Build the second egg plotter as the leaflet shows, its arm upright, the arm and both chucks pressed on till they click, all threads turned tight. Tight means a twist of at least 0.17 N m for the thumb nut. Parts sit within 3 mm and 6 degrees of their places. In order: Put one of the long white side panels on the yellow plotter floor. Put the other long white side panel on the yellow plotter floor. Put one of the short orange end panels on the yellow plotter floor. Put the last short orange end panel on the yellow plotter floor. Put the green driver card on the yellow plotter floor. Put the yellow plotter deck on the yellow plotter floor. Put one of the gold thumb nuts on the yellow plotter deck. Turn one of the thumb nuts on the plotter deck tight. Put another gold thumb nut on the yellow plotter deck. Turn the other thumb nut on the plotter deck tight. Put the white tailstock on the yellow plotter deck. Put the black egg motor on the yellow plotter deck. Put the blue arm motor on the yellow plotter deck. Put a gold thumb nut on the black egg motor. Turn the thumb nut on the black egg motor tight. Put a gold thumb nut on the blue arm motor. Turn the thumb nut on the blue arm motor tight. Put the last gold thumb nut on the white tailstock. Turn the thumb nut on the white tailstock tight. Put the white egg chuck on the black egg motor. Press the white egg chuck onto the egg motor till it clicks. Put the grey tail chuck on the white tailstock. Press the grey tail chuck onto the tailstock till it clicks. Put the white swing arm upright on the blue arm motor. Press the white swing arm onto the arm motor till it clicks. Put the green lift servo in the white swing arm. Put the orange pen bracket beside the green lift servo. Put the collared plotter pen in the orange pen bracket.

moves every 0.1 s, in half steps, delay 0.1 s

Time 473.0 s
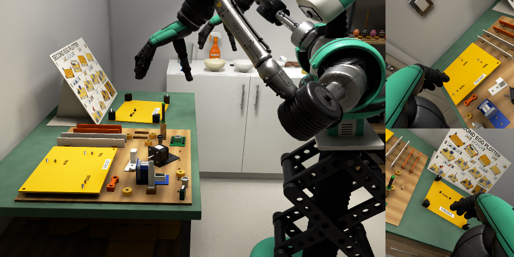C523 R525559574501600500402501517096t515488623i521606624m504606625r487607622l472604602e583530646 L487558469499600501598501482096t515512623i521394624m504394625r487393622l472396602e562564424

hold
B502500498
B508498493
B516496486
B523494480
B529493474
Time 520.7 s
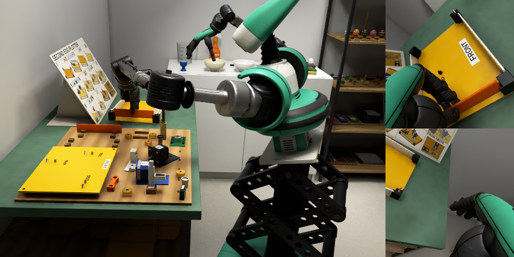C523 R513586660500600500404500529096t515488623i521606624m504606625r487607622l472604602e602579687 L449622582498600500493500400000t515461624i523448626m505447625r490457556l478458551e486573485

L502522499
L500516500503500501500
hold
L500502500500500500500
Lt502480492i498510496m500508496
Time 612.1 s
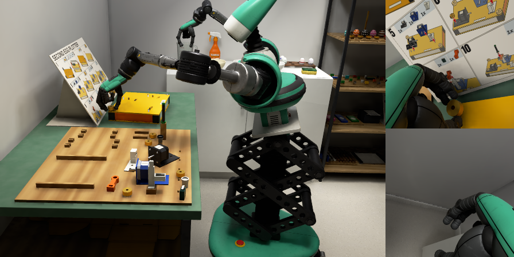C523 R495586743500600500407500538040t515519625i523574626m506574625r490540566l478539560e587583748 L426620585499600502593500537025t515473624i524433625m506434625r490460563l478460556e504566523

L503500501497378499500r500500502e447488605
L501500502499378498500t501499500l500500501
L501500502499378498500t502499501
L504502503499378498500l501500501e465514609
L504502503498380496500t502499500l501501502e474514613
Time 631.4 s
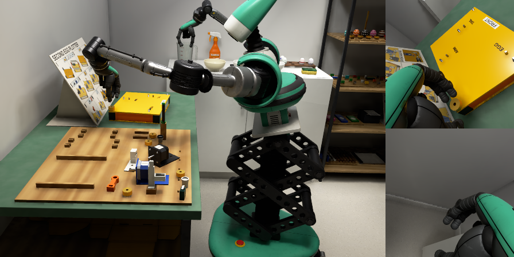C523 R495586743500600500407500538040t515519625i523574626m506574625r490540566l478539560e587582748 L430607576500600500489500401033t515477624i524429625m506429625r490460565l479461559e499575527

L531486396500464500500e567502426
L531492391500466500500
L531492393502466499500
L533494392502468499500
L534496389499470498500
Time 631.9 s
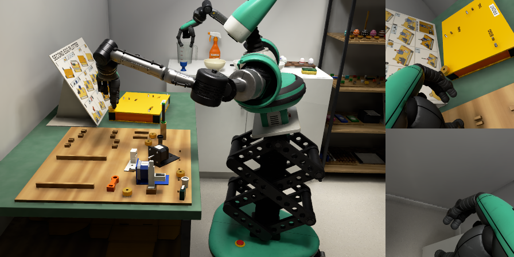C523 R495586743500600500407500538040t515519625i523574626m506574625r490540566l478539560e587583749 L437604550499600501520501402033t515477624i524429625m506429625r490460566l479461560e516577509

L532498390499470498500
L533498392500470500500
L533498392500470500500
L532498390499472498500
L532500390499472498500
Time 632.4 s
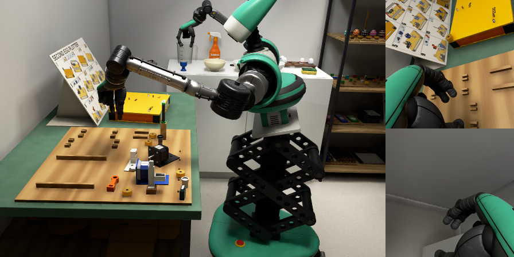C523 R495586743500600500407500538040t515519625i523574626m506574625r490540566l478539560e587583749 L445604522499600501545501411033t515477624i524429625m506429625r490460566l479461560e531582500

L533502392500470500500
L533502392498470501500
L533502392497470499500
L531504393499470498500
L531506393500468500500
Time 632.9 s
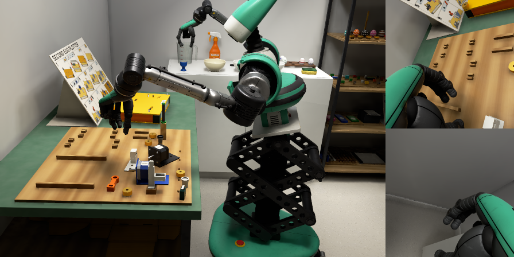C523 R495586743500600500407500538040t515519625i523574626m506574625r490540566l478539560e587583749 L453604494499600501566501425033t515477624i524429625m506429625r490460566l479461560e541586496

L531508391498466501500
L533510392497466499500
L531512396499464498500
L527516402500464500500
L523524415498462501500
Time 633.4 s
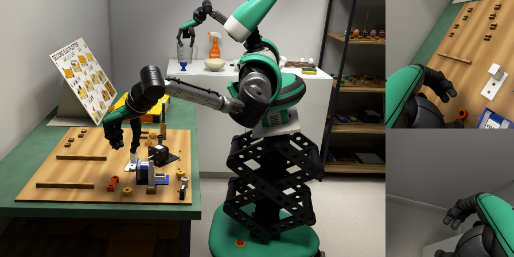C523 R495586743500600500407500538040t515519625i523574626m506574625r490540566l478539560e587583749 L461607467499600501586501448033t515477624i524429625m506429625r490460566l479461560e544587495

L520532431497464499500
Re500498500 L515540451497470499500e520518496
L509544470498478501500
L503536485498486501500
L503526494
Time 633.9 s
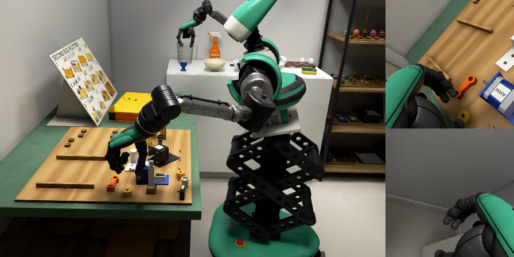C523 R495586743500600500407500538040t515519625i523574626m506574625r490540566l478539560e587583748 L464616453499600501596501472033t515477624i524429625m506429625r490460566l479461560e548589495

L500512500
hold
hold
hold
L499508498
L495518496
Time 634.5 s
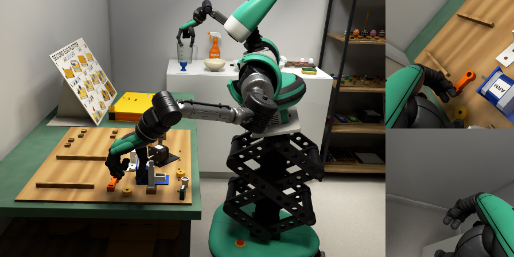C523 R495586743500600500407500538040t515519625i523574626m506574625r490540566l478539560e587583748 L464619453499600500596501473033t515477624i524429625m506429625r490460566l479461560e550590494

L494530494
L494534494
L497532495
L498526496
L500520500
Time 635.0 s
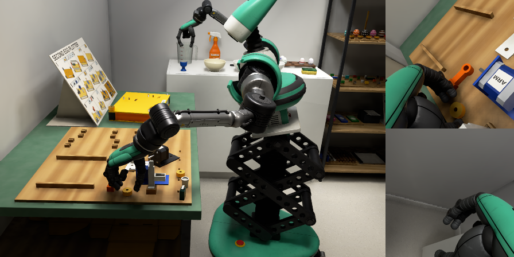C523 R495586743500600500407500538040t515519625i523574626m506574625r490540566l478539560e587583748 L463626452499600500596501473033t515477624i524429625m506429625r490460566l479461560e549590495

L500514500
hold
L500502500
hold
Lt500496500i500504500m500504500
hold
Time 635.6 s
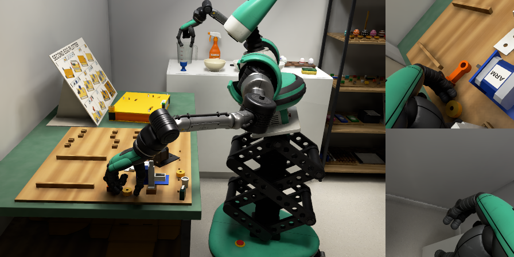C523 R495586743500600500407500538040t515519625i523574626m506574625r490540566l478539560e587583748 L463629452499600500596501473033t515477624i524429625m506429625r490460566l479461560e549591494

Li500504500m500504500
Lt500497500i500504500m500504500
Lt500497500i500504500m500504500
Lt500497500i500504500m500504500
Lt500497500i500504500m500504500
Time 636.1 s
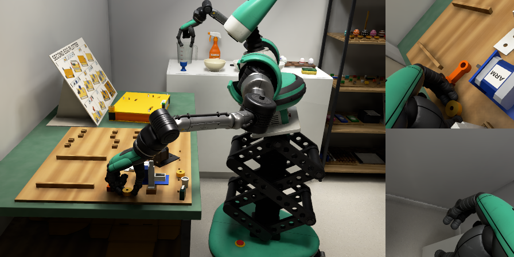C523 R495586743500600500407500538040t515519625i523574626m506574625r490540566l478539560e587583748 L463629452499600500596501473021t515472624i524435625m506436625r490460566l479461560e549591494

Lt500499500i500504500m500499500
Lt500501500i500505500m500499500
Lt500496499i500501499m500502499
Lt501490498i499502499m500505499r500500498l500499498
Lt501491498r500500497l501500497
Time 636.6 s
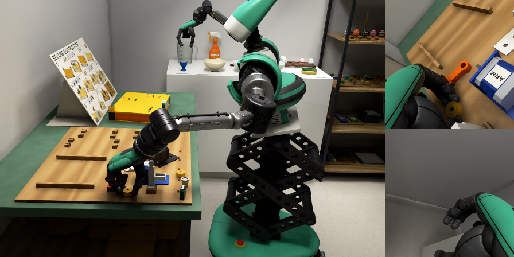C523 R495586743500600500407500538040t515519625i523574626m506574625r490540566l478539560e587583748 L463629452499600500596501473019t515472624i524438625m506437625r490460566l479461560e549591494

L500498500t500493498m500503499
L500494500t500493498i500503499m500504498r500500497l501500497
L500488500t500492498i500504499m500505498r500500497
L500476500l500500498
L500470500t500491498i499505499m500506498r500500497l500500498
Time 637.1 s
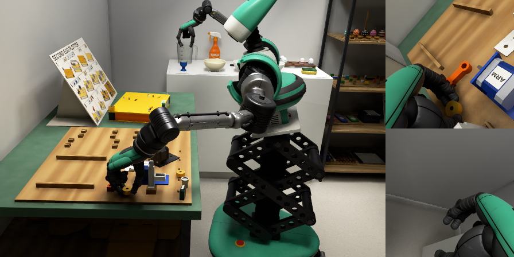C523 R495586743500600500407500538040t515519625i523574626m506574625r490540566l478539560e587583748 L463627452499600500596501473017t516470624i524438625m507437625r491460561l479461555e549591494

L500472500t500490498l500500498
L500482500r500499497l500499498
L500490500t501489497m499506498l500499498
hold
Li499505498r499499499l500499499
